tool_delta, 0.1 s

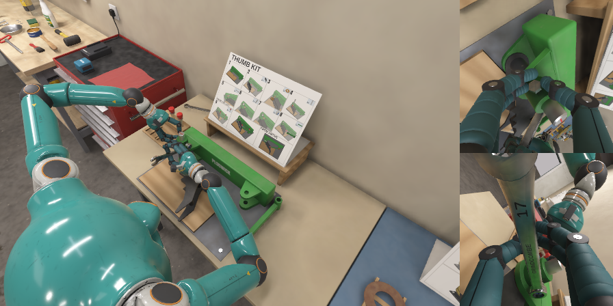R -233 731 657, -74 1 68, 31 -89 34, 0, tips 0 -6 143, 12 5 147, -12 6 146. L -218 771 761, 56 83 -2, 79 -52 33, 9, tips 0 14 145, 12 -6 146, -12 -17 147. Base. Camera 900, 0 75 66, 100 0 0

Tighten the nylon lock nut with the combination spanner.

R500500500500500500500t500521488i500484490m500484491 L500500500500500500491t500489495i500507496m500509497 B500500500
